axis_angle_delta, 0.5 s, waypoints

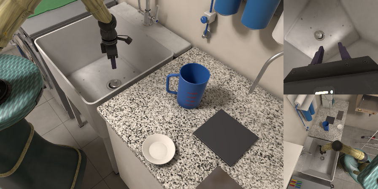R 393 371 270, 0 0 -100, 29 -96 0, 47. Camera 611 -414 1005, -7 63 -78, 100 9 -1

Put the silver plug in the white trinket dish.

position: -3.3 9.3 -18.1; rotation: 0.07 -0.04 1.00 5.7
